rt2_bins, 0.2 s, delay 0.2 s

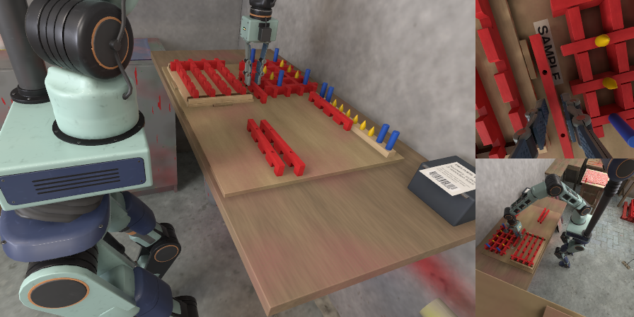R 485 331 917, 1 -1 -100, 100 1 1, 23. Base. Camera 64 -506 1273, 35 73 -59, 93 -36 10

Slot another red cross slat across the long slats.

0 128 128 128 128 128 128 212 128 128 128
